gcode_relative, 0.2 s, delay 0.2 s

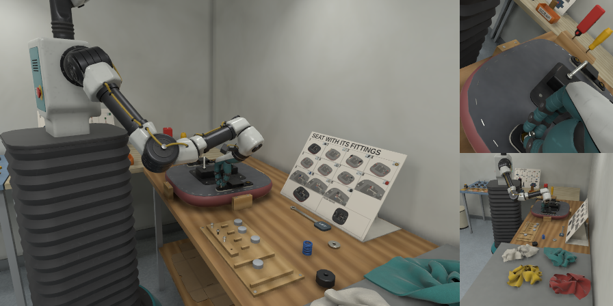R 403 -336 75, -5 10 -99, 0 100 10, 3, tips 15 37 124, 24 55 126, 7 55 125, -10 41 61, -22 40 55. Base. Camera -282 -1133 473, 65 72 -26, 74 -67 2

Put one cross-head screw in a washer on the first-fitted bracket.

G91 G1 X0.0 Y0.0 Z0.0 A0.0 B0.0 C0.0 S0.4
